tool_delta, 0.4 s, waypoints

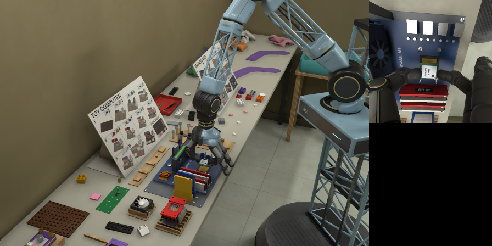R 97 979 1365, 1 100 -1, 93 -1 -38, 30, tips 0 -30 158, 30 107 171, 0 23 160, -30 104 172. Camera 1015, 1 50 87, 100 -1 0

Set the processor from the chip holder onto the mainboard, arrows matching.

R500500504500500500485t500504499i500505496m500494498r500500500
